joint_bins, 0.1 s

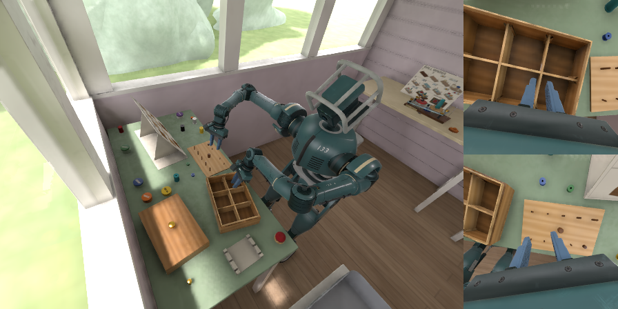R joints 107 82 -102 115 -88 81 11, 412 -371 153, 20 8 -98, 38 -92 0, 40. L joints 93 -4 -99 92 -110 78 88, 424 -127 94, 37 -9 -93, -22 -98 1, 20. Torso joints 369. Base. Camera 827 399 949, -41 -59 -70, -86 51 8

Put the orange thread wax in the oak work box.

128 128 128 128 128 128 128 93 128 128 128 128 128 128 128 46 128 128 128 128
